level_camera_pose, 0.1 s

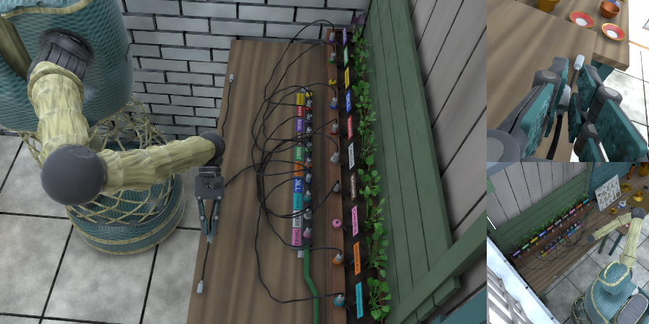R -93 1145 569, 0 50 -87, -100 0 -1, 13. Base. Camera 1246, 0 82 57, 100 0 0
R477786392500550413400500499013 B500500500

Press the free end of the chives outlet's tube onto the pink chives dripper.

R477780392507558419400499491000
